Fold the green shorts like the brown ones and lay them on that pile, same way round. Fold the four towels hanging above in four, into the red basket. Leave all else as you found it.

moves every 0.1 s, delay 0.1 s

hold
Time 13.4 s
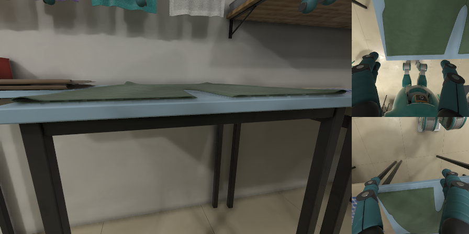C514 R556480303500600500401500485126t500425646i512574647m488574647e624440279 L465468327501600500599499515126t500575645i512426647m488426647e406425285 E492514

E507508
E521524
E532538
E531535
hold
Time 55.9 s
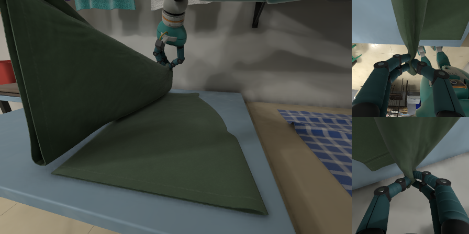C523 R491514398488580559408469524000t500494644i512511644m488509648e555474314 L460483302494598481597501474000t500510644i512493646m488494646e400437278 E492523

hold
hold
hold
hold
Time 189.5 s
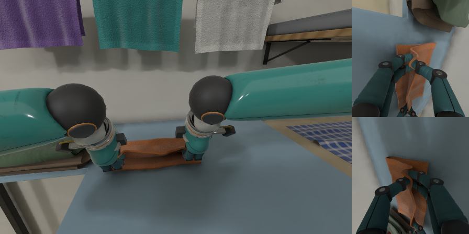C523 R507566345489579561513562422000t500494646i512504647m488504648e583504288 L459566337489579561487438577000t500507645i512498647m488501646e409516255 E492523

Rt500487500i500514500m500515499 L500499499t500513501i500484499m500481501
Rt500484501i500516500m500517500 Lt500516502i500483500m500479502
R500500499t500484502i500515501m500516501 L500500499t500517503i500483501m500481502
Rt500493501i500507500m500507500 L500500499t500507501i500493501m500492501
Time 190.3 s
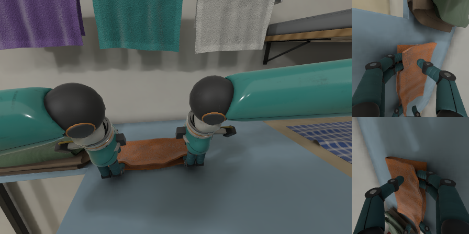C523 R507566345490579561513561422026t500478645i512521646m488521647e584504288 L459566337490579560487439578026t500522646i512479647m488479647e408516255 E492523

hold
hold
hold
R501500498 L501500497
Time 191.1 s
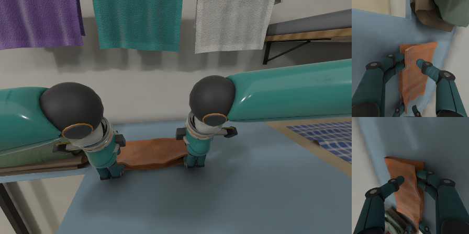C523 R507565342491579560513561422025t500479645i512520646m488520647e584504288 L460565334490579560487439578025t500521646i512480647m488480647e407516254 E492523

R501500492498500500500 L501500491
R501498492498500500500 L501498491498500500500
R501496492497500500500 L501497492497500500500
R501493492496500500500 L501493493497500499500
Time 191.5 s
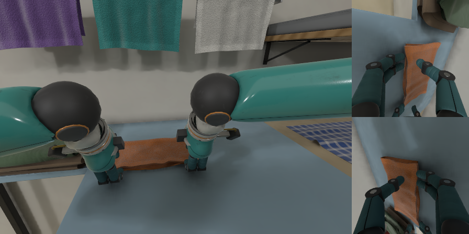C523 R508565338491581557513558420025t500479645i512520646m488520647e586503288 L461565330490581558486442580025t500521646i512480647m488480647e406516254 E492523

R502491493497500499500 L501491493496501499500
R501490494497500499500 L501490493496501500500
R500490495496500500500 L500490494497500500500
R501490496497500500500 L500490496497500499500
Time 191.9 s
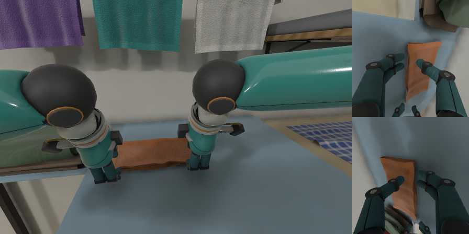C523 R509561335491584553513554417025t500479645i512520646m488520647e587501288 L461561327491584553486446583025t500521646i512480647m488480647e405514254 E492523

R501490497497500499500 L500490498497500499500
R501490498497500499500 L500491498497500500500
R501490499497500500500 L500491498497500500500
R501491499498500500500 L500491499
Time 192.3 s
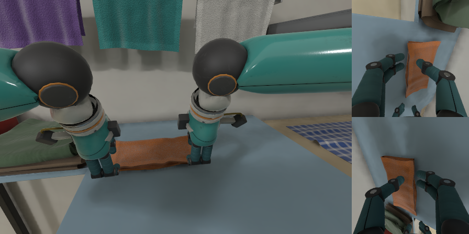C523 R509557334492587549514550415025t500479645i512520646m488520647e587498289 L461557326492586550486450585025t500521646i512480647m488480647e405511256 E492523

R500493499498500500500 L500491499498500499500
R500493499 L499493500
R500494500499500500500 L499494500498500500500
R500496500
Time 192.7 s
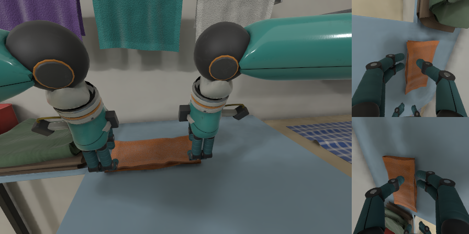C523 R509554334492588547514548413025t500479645i512520646m488520647e587496290 L461554325493588547485452587025t500521646i512480647m488480647e404509256 E492523

hold
hold
hold
R502498500t500496500i500505500m500504500 L501499501499497498500t500504500i500496500m500496500
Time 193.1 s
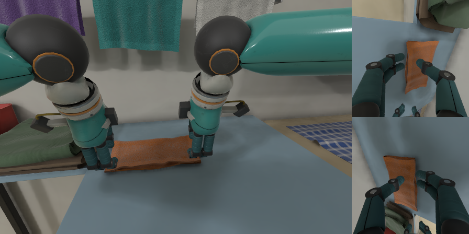C523 R509553334492588547514548413025t500479645i512520646m488520647e587496290 L461553325492588547485453587025t500521646i512480647m488480647e404509257 E492523

R504495500502500500500t500487500i500513500m500513500 L503499502498495496500t500510500i500490500m500490500
R505493500503500500500t500488500m500512500 L504498503498494495500t500510500
R505493500503500500500 L504498504498493495500
R505492500503500500500 L504498504497492495500
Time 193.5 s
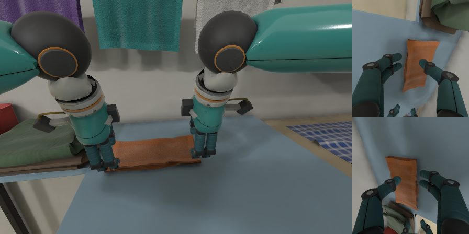C523 R511551334492587549514550415046t500468646i512531647m488531647e590494289 L462553326494590544476456587042t500530646i512472647m488471647e406510258 E492523

R506491500504500501500 L504497505497491494500
R507490500504500501500 L505497505497491493500
R507490500504500500500 L505497505497491493500
R507488500504500500500 L505497506496490493500
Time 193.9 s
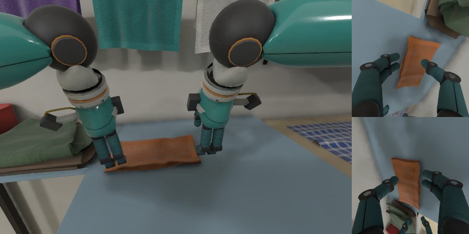C523 R514547334491584554513555417050t500466645i512533646m488533647e593493289 L464551328497592539461463584045t500532646i512470647m488470647e410510259 E492523

R507488500504500501500 L505497506496489492500
R508488500505500501500 L506497506496488492500
R509488500505500500500 L506497506496488491500
R509487500505500500500 L506497507496488491500
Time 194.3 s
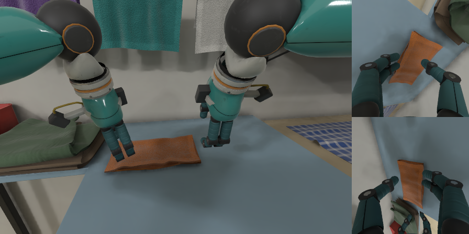C523 R517541334490580560513561421050t500466645i512533646m488533647e598490287 L467550331502594534443473578045t500532646i512470647m488470647e414511261 E492523

R508487500505500501500 L506497508496488491500
R509487500505500501500 L507496508496488491500
R509486500506500501500 L506495508495487491500
R510486500506500500500 L506495508495487490500
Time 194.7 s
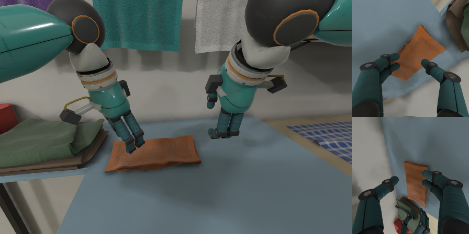C523 R521535334489575566512567426050t500466645i512533646m488533647e602488285 L470548334509595529427486567045t500532646i512470647m488470647e418511263 E492523

R509487500505500500500 L506496508496487491500
R509487500505500501500 L507497508496486494500
R509486500506500501500 L507496509496485496500
R510486500506500501500 L508496508497485498500
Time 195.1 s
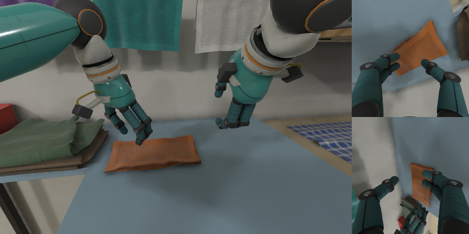C523 R524530334488570571511572431050t500466645i512533646m488533647e606486284 L472547337515595526415499553045t500532646i512470647m488470647e421511264 E492523

R509487500505500500500 L507496508497485500500
R508487500505500500500 L507495509497485501500
R508487501505500501500 L507496509497485500500
R508488500505500501500 L507496508497486500500
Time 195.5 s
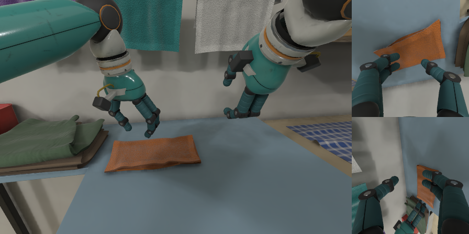C523 R529523335488563577511578438050t500466645i512533646m488533647e611483281 L475544342509596525404502529045t500532646i512470647m488470647e430507269 E492523

R508489500505500500500 L507496508497486500500
R507489500504500500500 L506496508497487501500
R507489500504500501500 L506497508497488501500
R506490500504500501500 L505497507498488500500
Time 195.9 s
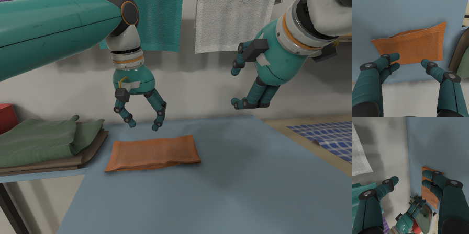C523 R532519335487558580510581443050t500466645i512533646m488533647e614481279 L478543345505597522401503511045t500532646i512470647m488470647e436504271 E492523

R506491500504500500500 L505497507498489500500
R506492500503500500500 L505497506498490500500
R506492500503500501500 L504497506498491500500
R505493500503500501500 L504498506498492500500
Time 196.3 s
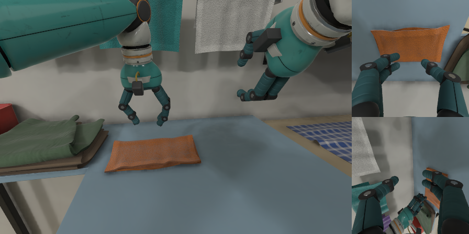C523 R534514335486553583509585447050t500466645i512533646m488533647e617479277 L480541348502598520400503493045t500532646i512470647m488470647e442499274 E492523

R504494500503500500500 L503498505499493500500
L502499502500496500500
L500499501
hold
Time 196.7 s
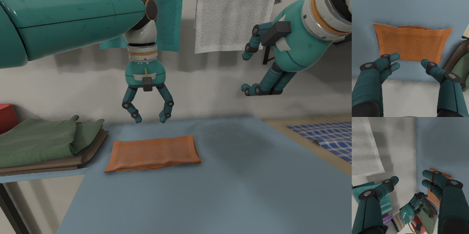C523 R536512335486550585509587451050t500466645i512533646m488533647e618478275 L481541350500598518401503483045t500532646i512470647m488470647e446496275 E492523

hold
R500501500 L500502500499500500500
R500510501498500500500e501510503 L500512499498500500500e502512502
R500523501497500500500e501523508 L500524499498500500500e497530506
